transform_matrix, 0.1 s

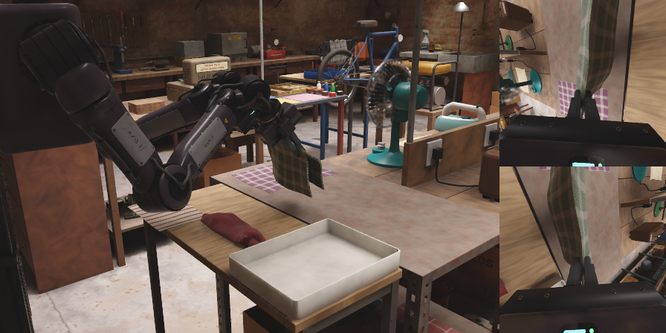R 630 -80 190, 60 0 -80, 80 -1 60, 5. L 630 74 192, 61 -1 -79, -79 0 -61, 6. Base. Camera -2 -1077 526, 42 86 -30, 89 -45 -3
right matrix: 0.003 0.799 0.601 0.630 1.000 -0.005 0.002 -0.080 0.005 0.601 -0.799 0.190; gripper: 0.005
left matrix: -0.004 -0.795 0.607 0.630 -1.000 0.000 -0.006 0.074 0.004 -0.607 -0.795 0.192; gripper: 0.006
base: 0.000 0.000 0.000

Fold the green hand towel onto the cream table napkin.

right matrix: 0.001 0.798 0.602 0.630 1.000 -0.002 0.001 -0.080 0.002 0.602 -0.798 0.190; gripper: 0.003
left matrix: -0.001 -0.794 0.607 0.630 -1.000 -0.001 -0.003 0.075 0.003 -0.607 -0.794 0.192; gripper: 0.007
base: -0.055 0.023 0.043
